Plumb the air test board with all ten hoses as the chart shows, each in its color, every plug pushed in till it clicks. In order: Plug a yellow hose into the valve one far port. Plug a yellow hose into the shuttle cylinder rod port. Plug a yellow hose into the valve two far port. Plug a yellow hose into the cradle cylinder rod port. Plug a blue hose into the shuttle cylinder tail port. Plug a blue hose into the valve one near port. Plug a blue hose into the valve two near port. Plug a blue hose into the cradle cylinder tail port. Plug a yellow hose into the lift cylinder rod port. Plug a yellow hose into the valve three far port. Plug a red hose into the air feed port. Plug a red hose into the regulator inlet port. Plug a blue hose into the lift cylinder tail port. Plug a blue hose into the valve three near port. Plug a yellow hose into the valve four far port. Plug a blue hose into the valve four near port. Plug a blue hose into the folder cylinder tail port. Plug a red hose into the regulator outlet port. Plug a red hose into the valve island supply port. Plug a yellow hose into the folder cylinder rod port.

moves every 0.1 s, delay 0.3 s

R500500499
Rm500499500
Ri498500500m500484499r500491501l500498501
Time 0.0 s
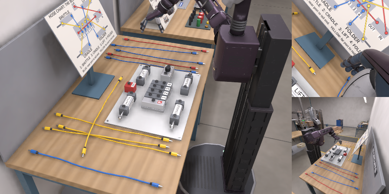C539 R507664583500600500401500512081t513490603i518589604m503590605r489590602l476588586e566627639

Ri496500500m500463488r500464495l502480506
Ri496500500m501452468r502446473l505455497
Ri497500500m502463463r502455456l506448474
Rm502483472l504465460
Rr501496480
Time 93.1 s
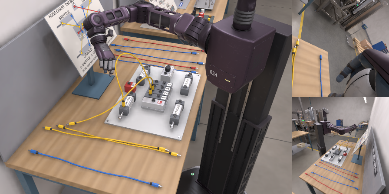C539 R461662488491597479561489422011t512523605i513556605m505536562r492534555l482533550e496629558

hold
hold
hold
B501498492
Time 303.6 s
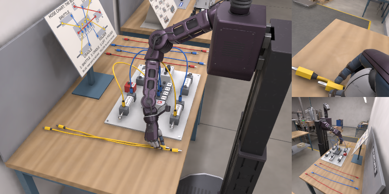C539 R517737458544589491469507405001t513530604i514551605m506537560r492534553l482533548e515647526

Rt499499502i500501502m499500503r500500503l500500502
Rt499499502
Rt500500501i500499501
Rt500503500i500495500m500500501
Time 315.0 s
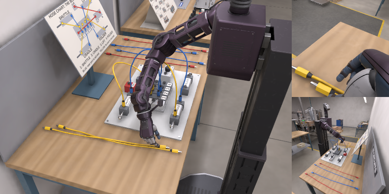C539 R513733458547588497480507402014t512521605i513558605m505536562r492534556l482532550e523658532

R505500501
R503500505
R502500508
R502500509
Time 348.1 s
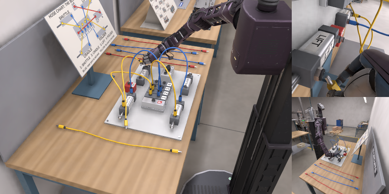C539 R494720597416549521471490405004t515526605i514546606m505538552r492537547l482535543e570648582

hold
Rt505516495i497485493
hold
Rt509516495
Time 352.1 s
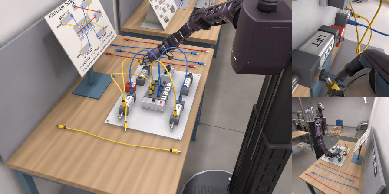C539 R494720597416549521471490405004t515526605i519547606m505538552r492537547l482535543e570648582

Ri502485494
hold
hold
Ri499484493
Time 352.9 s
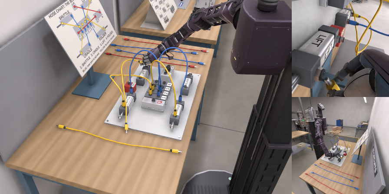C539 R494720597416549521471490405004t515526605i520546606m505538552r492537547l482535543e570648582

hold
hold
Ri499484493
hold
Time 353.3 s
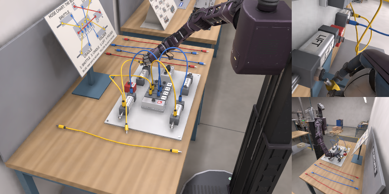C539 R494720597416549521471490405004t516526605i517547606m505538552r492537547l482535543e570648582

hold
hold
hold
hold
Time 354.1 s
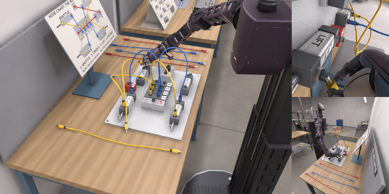C539 R494720597416549521471490405004t518526605i518547606m505538552r492537547l482535543e570648582

hold
hold
hold
hold
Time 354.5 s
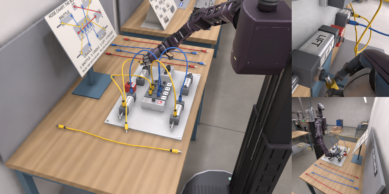C539 R494720597416549521471490405004t518526605i518547606m505538552r492537547l482535543e570648582

hold
hold
hold
hold
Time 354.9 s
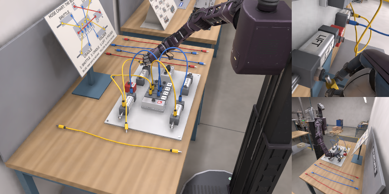C539 R494720597416549521471490405004t518526605i518547606m505538552r492537547l482535543e570648582

hold
hold
hold
hold
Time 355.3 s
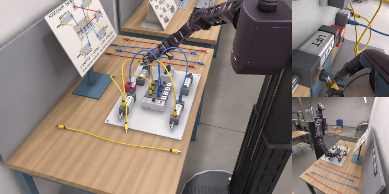C539 R494720597416549521471490405004t518526605i518547606m505538552r492537547l482535543e570648582

hold
hold
hold
hold
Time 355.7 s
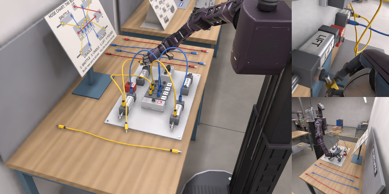C539 R494720597416549521471490405004t518526605i518547606m505538552r492537547l482535543e570648582

hold
hold
hold
hold
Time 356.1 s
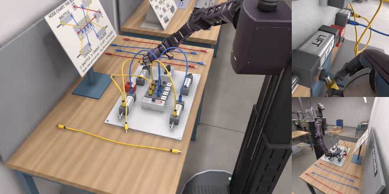C539 R494720597416549521471490405004t518526605i518547606m505538552r492537547l482535543e570648582

hold
hold
hold
hold
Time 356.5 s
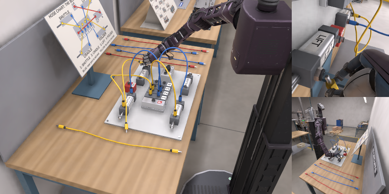C539 R494720597416549521471490405004t518526605i518547606m505538552r492537547l482535543e570648582

hold
hold
R500495499t501516495
R500491499500501500500e501488506
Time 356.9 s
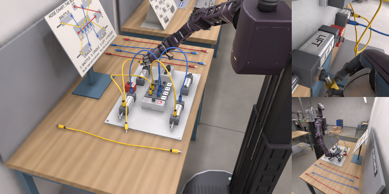C539 R494720597416549521471490405004t518526605i518547606m505538552r492537547l482535543e570648582

R502491499499507499500t501515496i498485494
R503493498498514499500t501514495i498486494
R504495498497518498500
R504495498497519498500i499487494
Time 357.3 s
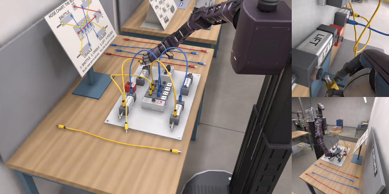C539 R494718597416549522470490405004t517526605i518547606m505538552r492537547l482535543e571644585

R504495498497518498500t502514496i499488495
R503496498497518498500t502516495i500487494
R503496499497518498500t502514496i501489496
R502496498497519499500
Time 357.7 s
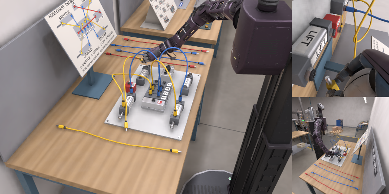C539 R496716597425553540447488416004t517525605i515547606m505538552r492537547l482535543e579640589

R502496498497519499500t501513496
R503496499497518498500
R503496500497518498500
R502496499497518498500
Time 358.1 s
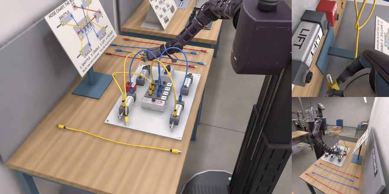C539 R497715597438557555427486433004t517526605i514547606m505538552r492537547l482535543e583641590

R501498499498512498500
R501499499500505499500t500512496
Rt499512496
hold
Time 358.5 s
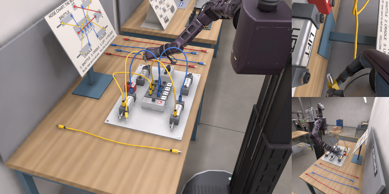C539 R498714597455561565413485453004t517526605i514547606m505538552r492537547l482535543e583640590

hold
hold
hold
hold
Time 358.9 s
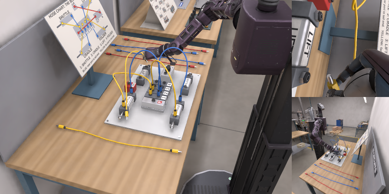C539 R499714598456561566412486455004t516526604i514547606m505538552r492537547l482535543e583640590

hold
hold
hold
hold
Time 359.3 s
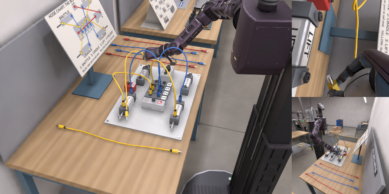C539 R499714598456561566412486455004t516526604i514547606m505538552r492537547l482535543e583640590

hold
hold
hold
hold
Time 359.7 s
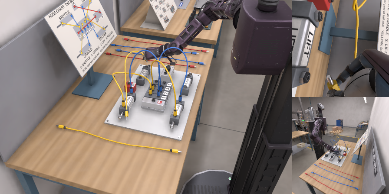C539 R499714598456561566412486455004t516526604i514548606m505538552r492537547l482535543e583640590

hold
hold
hold
hold
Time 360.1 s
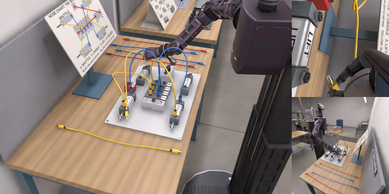C539 R499714598456561566412486455004t516526604i514548606m505538552r492537547l482535543e583640590

hold
hold
hold
hold
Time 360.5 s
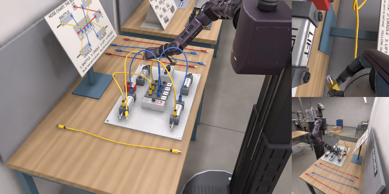C539 R499714598456561566412486455004t516526604i514548606m505538552r492537547l482535543e583640590

hold
hold
hold
hold
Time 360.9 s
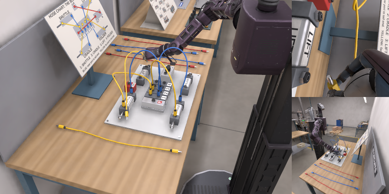C539 R499714598456561566412486455004t516526604i514548606m505538552r492537547l482535543e583640590

hold
hold
hold
hold
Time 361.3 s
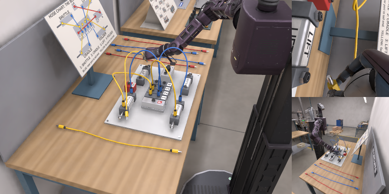C539 R499714598456561566412486455004t516526604i514548606m505538552r492537547l482535543e583640590

hold
hold
hold
Rt500512496i502487495
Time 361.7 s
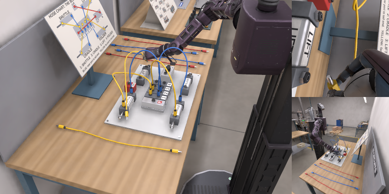C539 R499714598456561566412486455004t516526604i514548606m505538552r492537547l482535543e583640590

hold
hold
hold
hold
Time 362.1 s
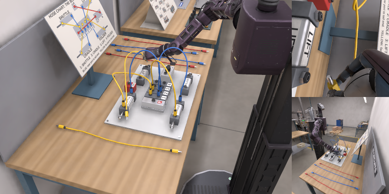C539 R499714598456561566412486455004t515526604i513547606m505538552r492537547l482535543e583640590

hold
hold
hold
hold
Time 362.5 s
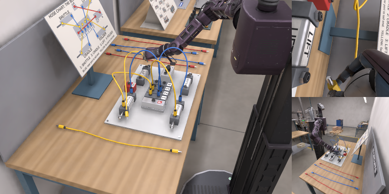C539 R499714598456561566412486455004t514526604i513547606m505538552r492537547l482535543e583640590

hold
R500499497500493500500
R500500495500486499500
R500500495500482498500
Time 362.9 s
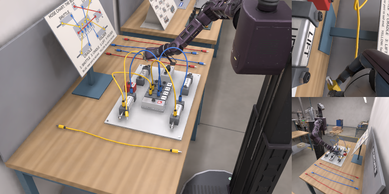C539 R499714598456561566412486455004t514526604i513547606m505538552r492537547l482535543e583640590

R500500494499482498500t502515495i503485494
R500500495499482498500t502518495i503483493
R500500495500482498500t502520493i503480491
R500500495500482499500t502522492i502478489
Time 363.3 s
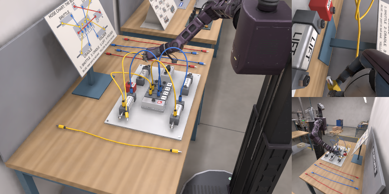C539 R498714596444562555424487437004t514526604i514547606m505538552r492537547l482535543e585639591

R500500494500482499500t504524490i502475487
R500501493499482498500t505525489i503474486
R500501493499482498500t504518494i503481492
R499500494500482498500t502512497i502488496
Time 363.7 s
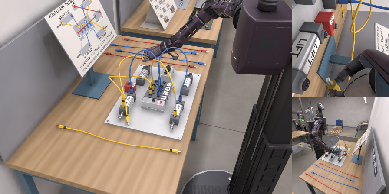C539 R498714594433563540441488420003t514526604i514547606m505538552r492537547l482535543e583637591

R499500494500482498500t499511497
R499500494500482498500i502488495
R500500494499483498500i502487495
R500500496500489499500
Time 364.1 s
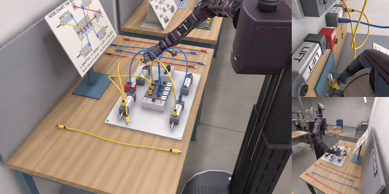C539 R497715591427565522463489408004t517526605i513548606m505538552r492537547l482535543e577636590

R500500498500496499500
hold
R500499499500500500500
hold
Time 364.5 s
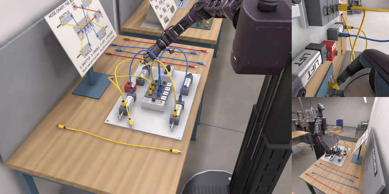C539 R497715590426566510478490403004t517526605i513547606m505538552r492537547l482535543e572638588

hold
Rt498512496
hold
hold
hold
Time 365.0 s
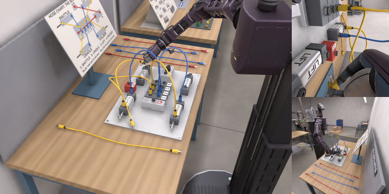C539 R497715590426566509478490403004t517526605i513547606m505538552r492537547l482535543e572638588

hold
hold
hold
hold
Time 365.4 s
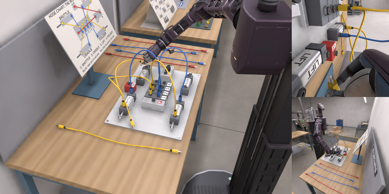C539 R497715590426566509478489403004t515526605i513547606m505538552r492537547l482535543e572638588

hold
R501499498500500499500t499510497i502489496
R503499496499502492500t499508498i502491497m500500501
R505499494498503485500t499507498i501492497r500499501
R506499493497503482500t499506499i501493498m500500502l501499501
R505499493497503481500i501494498m500499502r500499502l501499502
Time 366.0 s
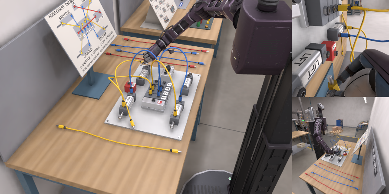C539 R497715590427568509478490403004t515526605i513547606m505538552r492537547l482535543e572636589

R505500493497503481500m500499503r500499502e486484498
R505500493497504480500i501494498r500499502l500499502
R505499493497504480500t501506498m500500502
R505499493497503480500e486494495
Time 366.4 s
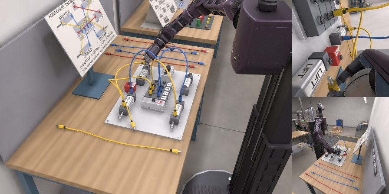C539 R500716587446584509471492405005t514525605i514548606m505537554r492536548l482534544e569630589

R505500493497503481500e487499494
R506501493497504480500e487502493
R506501493497504480500e486504492
R505501493497504480500e485507490
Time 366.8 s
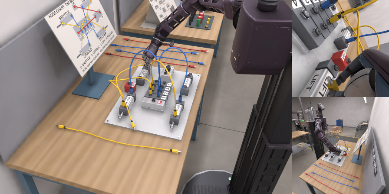C539 R502716585471596507465497406005t514525605i514548606m505537557r492535550l482534545e563627588

R505501492497503480500e484510488
R505501493497503480500
R506501493497504480500
R505501493497504481500
